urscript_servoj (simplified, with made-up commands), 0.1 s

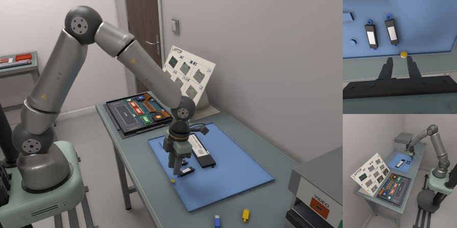R joints 6 29 -20 113 7 50 -27, 436 -173 59, -19 1 -98, -3 -100 0, 32. Torso joints 515. Base. Camera 166 -793 648, 35 80 -49, 90 -43 -5
servoj([0.0977, 0.5144, -0.3460, 1.9636, 0.1295, 0.8689, -0.4794])
rq_move(181)
set_torso([0.515])
set_base([0.000, 0.000, 0.0000])

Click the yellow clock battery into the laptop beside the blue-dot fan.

servoj([0.1165, 0.5521, -0.3474, 1.9480, 0.1262, 0.8626, -0.4939])
